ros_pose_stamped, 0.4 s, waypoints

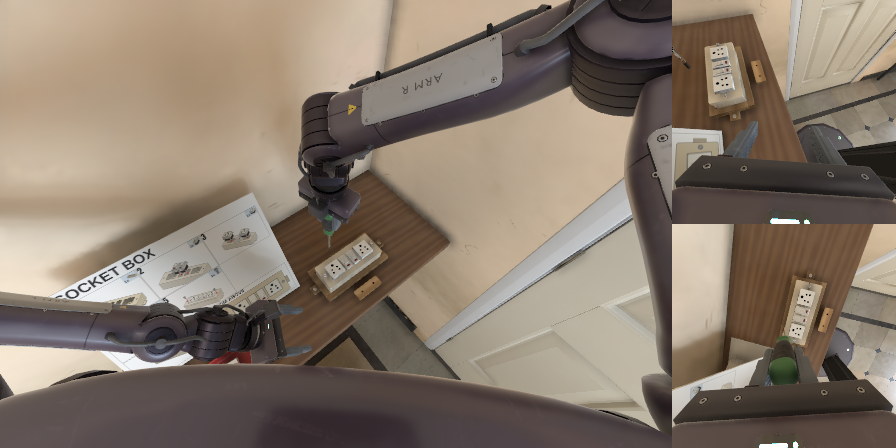R 477 47 252, 10 3 -99, -50 -86 -7, 29. L 277 96 112, 25 -62 -74, -94 -34 -4, 73. Base. Head 4 57. Camera 125 9 775, 55 4 -84, 7 -100 0
right_pose: {position: {x: 0.4767, y: 0.0473, z: 0.2522}, orientation: {x: -0.964, y: 0.261, z: -0.044, w: 0.026}}
right_gripper: {position: 0.0287}
left_pose: {position: {x: 0.2771, y: 0.0962, z: 0.1119}, orientation: {x: 0.761, y: -0.541, z: 0.303, w: 0.191}}
left_gripper: {position: 0.0734}
base: {forward: 0.0000, left: 0.0000, turn_left: 0.000}
head: {pan: 0.070, tilt: 0.987}

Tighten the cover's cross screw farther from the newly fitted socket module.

right_pose: {position: {x: 0.4366, y: 0.0594, z: 0.2308}, orientation: {x: -0.968, y: 0.253, z: 0.000, w: -0.001}}
right_gripper: {position: 0.0000}
left_pose: {position: {x: 0.2755, y: 0.0964, z: 0.1115}, orientation: {x: 0.760, y: -0.542, z: 0.302, w: 0.193}}
left_gripper: {position: 0.0674}
